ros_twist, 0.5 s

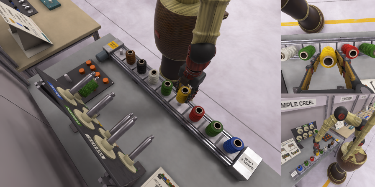R 290 448 157, 0 -1 -100, -30 95 -1, 54. Base. Camera 617 723 820, -19 -47 -86, -91 41 -2

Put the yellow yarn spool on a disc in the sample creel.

twist: {linear: {x: 0.069, y: -0.030, z: 0.073}, angular: {x: 0.44, y: -0.31, z: 0.12}}
gripper: {position: 0.041}
cmd_vel: {linear: {x: 0.000, y: 0.000}, angular: {z: 0.000}}
